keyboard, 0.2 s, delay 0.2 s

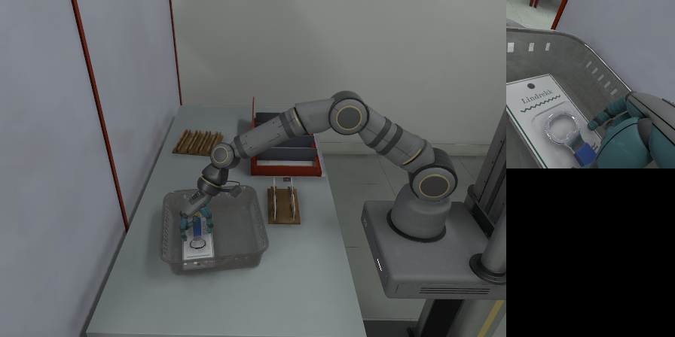R -143 702 749, 8 98 -16, -90 0 -43, 34, tips 13 7 104, 13 71 106, 5 36 57. Base. Camera 731, 0 55 83, 100 0 0

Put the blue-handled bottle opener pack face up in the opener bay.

> r11 x15 middle 0 0 -1
